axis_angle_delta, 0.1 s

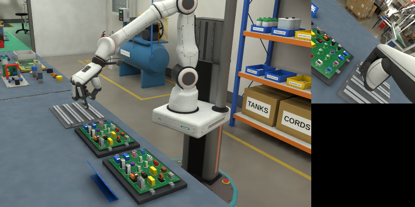R 515 -221 89, 3 0 -100, 99 -17 2, 0, tips 30 63 114, 24 68 177, 9 62 105, -14 57 93, -32 55 84. Base. Camera 1356 882 605, -72 -60 -35, -64 76 3

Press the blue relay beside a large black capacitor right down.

position: -0.6 -0.9 0.0; rotation: 0.04 0.18 0.98 8.1; thumb: 0.1 0.1 0.0; index: 0.0 -0.1 0.0; middle: 0.0 0.0 0.0; ring: 0.0 0.0 0.1; little: 0.1 0.0 0.0
base: 0.0 0.0 0.0
